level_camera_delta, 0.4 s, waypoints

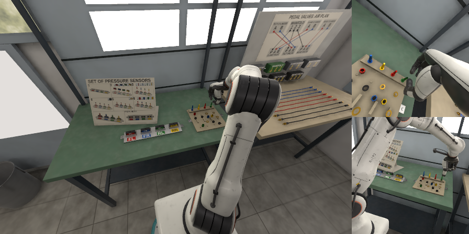R 272 563 742, 0 100 0, -24 0 97, 8, tips 24 45 154, 25 88 156, 9 62 105, -14 57 94, -30 56 85. Base. Camera 1492, 0 70 72, 100 0 0

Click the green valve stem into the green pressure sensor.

R498546500500500500499t500499501i500500500m500501499r500500500l500500499 B500500500
